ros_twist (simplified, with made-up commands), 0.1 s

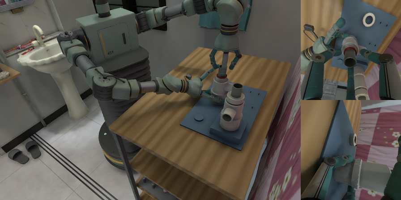R 571 274 843, 42 86 -30, 60 -1 80, 111, tips 0 -3 142, 96 55 128, -66 38 148. L 605 260 981, 0 1 -100, 34 94 1, 54, tips 0 35 147, 30 -17 147, -30 -18 147. Base. Camera 1053 -327 1399, -69 36 -63, 53 84 -10

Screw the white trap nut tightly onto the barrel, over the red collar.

right_twist: {linear: {x: 0.000, y: 0.000, z: 0.000}, angular: {x: 0.00, y: 0.00, z: 0.00}}
right_gripper: {position: 0.096}
right_thumb: {thumb_x: 0.000, thumb_y: 0.000, thumb_z: 0.000}
right_index: {index_x: 0.000, index_y: 0.000, index_z: 0.000}
right_middle: {middle_x: 0.000, middle_y: 0.000, middle_z: 0.000}
left_twist: {linear: {x: 0.000, y: 0.056, z: 0.135}, angular: {x: 0.00, y: -0.02, z: 0.52}}
left_gripper: {position: 0.083}
left_thumb: {thumb_x: 0.000, thumb_y: 0.000, thumb_z: 0.000}
left_index: {index_x: 0.010, index_y: -0.007, index_z: 0.000}
left_middle: {middle_x: 0.000, middle_y: 0.000, middle_z: 0.000}
cmd_vel: {linear: {x: 0.000, y: 0.000}, angular: {z: 0.00}}
